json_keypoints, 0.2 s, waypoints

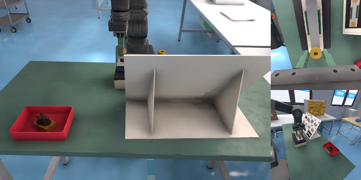R 448 -101 149, 1 0 -100, 99 -11 1, 41. Base. Camera 1195 -120 485, -81 8 -58, 9 100 1
{"arm": {"points": [447.3, -102.0, 269.2, 417.7, -98.1, 149.1, 478.5, -104.9, 149.4]}, "base": [0.0, 0.0, 0.000]}

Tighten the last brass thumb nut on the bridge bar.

{"arm": {"points": [447.4, -102.3, 269.2, 419.6, -113.6, 149.1, 475.9, -89.6, 149.4]}}
